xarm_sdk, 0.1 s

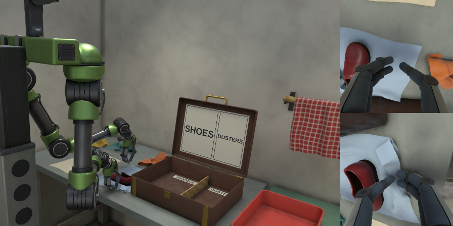R 397 -54 797, 29 0 -96, -96 0 -29, 3, tips 0 -13 145, 12 8 145, -12 7 145. L 605 43 850, 0 1 -100, 100 0 0, 13, tips 0 15 145, 12 -15 147, -12 -14 146. Base. Camera -602 -1075 1532, 80 56 -23, 58 -81 5
right.set_servo_cartesian([396.6, -54.4, 797.4, -163.2, 0.1, -90.3])
right.set_gripper_position(21)
right.move_thumb(0.0, -12.5, 144.9)
right.move_index(11.5, 8.0, 144.7)
right.move_middle(-11.5, 7.5, 144.6)
left.set_servo_cartesian([604.7, 42.7, 850.1, -179.7, -0.3, 90.1])
left.set_gripper_position(85)
left.move_thumb(0.0, 15.2, 145.3)
left.move_index(11.5, -14.5, 146.6)
left.move_middle(-11.5, -14.5, 146.4)
base.move(0.0, 0.0, 0.0)

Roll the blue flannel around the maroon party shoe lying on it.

right.set_servo_cartesian([397.3, -54.8, 794.7, -163.3, 0.0, -90.3])
right.set_gripper_position(43)
right.move_thumb(0.0, -13.1, 145.1)
right.move_index(11.5, 10.9, 146.4)
right.move_middle(-11.5, 10.5, 146.2)
left.set_servo_cartesian([605.0, 19.3, 841.8, -179.8, -0.3, 90.1])
left.move_thumb(0.0, 15.6, 145.1)
left.move_index(11.5, -14.7, 146.8)
left.move_middle(-11.5, -14.5, 146.8)
base.move(0.0, 0.1, 0.0)
